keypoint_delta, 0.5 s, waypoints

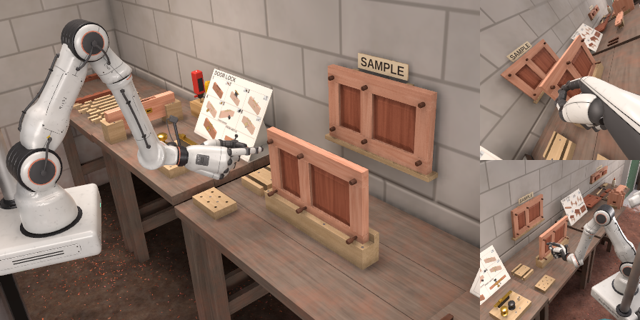R -93 795 1626, 52 29 80, 81 11 -57, 0, tips 46 111 134, 42 152 174, 8 57 91, -14 54 83, -31 53 77. Base. Camera 1044, -5 46 89, 99 10 0

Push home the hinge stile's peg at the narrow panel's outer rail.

R491631489498498502498498502t501500500i499503499m500500500r500500500l501500500 B500500500
